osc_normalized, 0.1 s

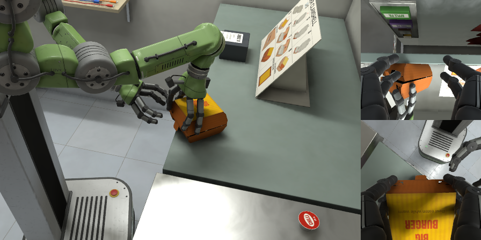R 427 -74 923, -25 -11 -96, -38 92 0, 83, tips 18 -50 146, 18 49 147, -18 70 149, -18 -70 149. L 366 35 861, 84 -28 -47, 31 95 0, 79, tips 18 48 146, 18 -48 146, -18 -48 146, -18 48 147. Base. Camera 342 -836 1616, 8 73 -68, 100 -8 3

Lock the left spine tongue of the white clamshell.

[-0.008, 0.054, 0.001, -0.007, 0.005, -0.244, -0.31, 0.000, 0.000, 0.000, 0.000, 0.000, 0.000, 0.000, 0.000, 0.000, 0.000, 0.000, 0.000, 0.000, 0.000, 0.000, 0.000, 0.000, 0.000, -0.27, 0.000, 0.000, 0.000, 0.000, 0.000, 0.000, 0.000, 0.000, 0.000, 0.000, 0.000, 0.000, 0.000, 0.000, 0.000]
